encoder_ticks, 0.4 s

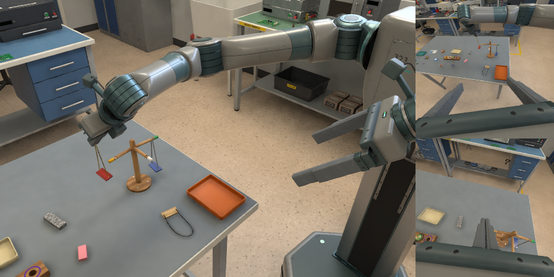R joints 84 36 -75 64 -142 106 97, 790 -508 259, 14 -65 -74, -98 -20 0, 1. L joints 70 28 -42 124 -100 87 18, 548 -8 386, 26 -68 -68, -93 -38 2, 128. Torso joints 795. Camera 1014 251 785, -51 -63 -58, -77 64 -1
2999,2452,1191,2776,437,3249,3149,1,2843,2363,1573,3458,910,3033,2249,128,795

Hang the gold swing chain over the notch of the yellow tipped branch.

3022,2471,1153,2789,471,3242,3159,2,2843,2362,1573,3457,910,3033,2248,128,794
